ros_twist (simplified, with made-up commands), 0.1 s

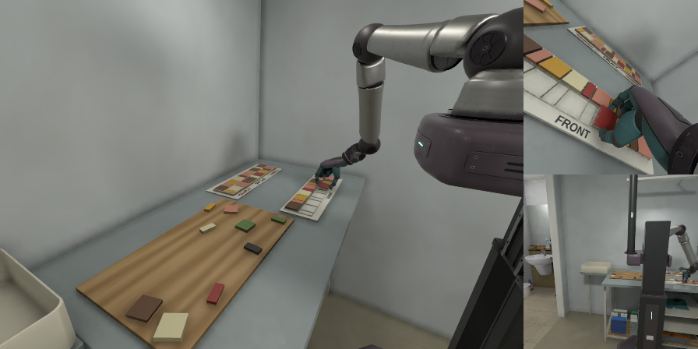R 406 -392 837, 16 0 -99, 99 0 16, 27, tips 15 18 124, 15 74 125, 7 45 63, -10 43 55, -22 42 50. Base. Camera 211 548 1212, 44 -83 -35, -88 -48 2

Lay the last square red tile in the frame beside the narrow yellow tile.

twist: {linear: {x: 0.000, y: 0.000, z: -0.006}, angular: {x: 0.00, y: 0.00, z: 0.00}}
gripper: {position: 0.012}
thumb: {thumb_x: 0.000, thumb_y: 0.000, thumb_z: 0.000}
index: {index_x: 0.000, index_y: 0.000, index_z: 0.000}
middle: {middle_x: 0.000, middle_y: 0.000, middle_z: 0.000}
ring: {ring_x: 0.000, ring_y: 0.000, ring_z: 0.000}
little: {little_x: 0.000, little_y: 0.000, little_z: 0.000}
cmd_vel: {linear: {x: 0.000, y: 0.000}, angular: {z: 0.00}}
